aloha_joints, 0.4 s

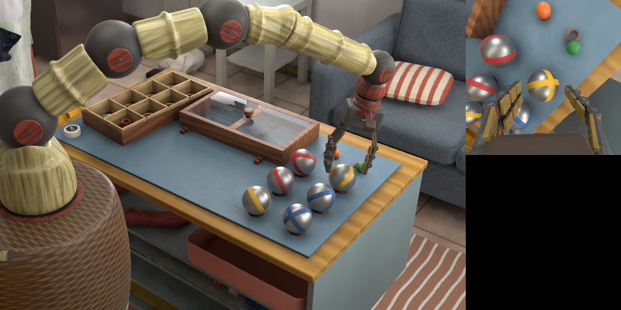R joints 35 58 15 46 3 70 -73, 664 -418 86, -10 14 -99, 59 -79 -17, 84. Torso joints 291. Base. Camera -671 -1022 1045, 68 49 -54, 58 -81 0
[0.604, 1.008, 0.265, 0.802, 0.059, 1.226, -1.274, 0.64, 0.291, 0.000, 0.000, 0.000]

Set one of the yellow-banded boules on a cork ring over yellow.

[0.601, 1.025, 0.282, 0.807, 0.061, 1.190, -1.273, 0.44, 0.291, 0.000, 0.000, 0.000]
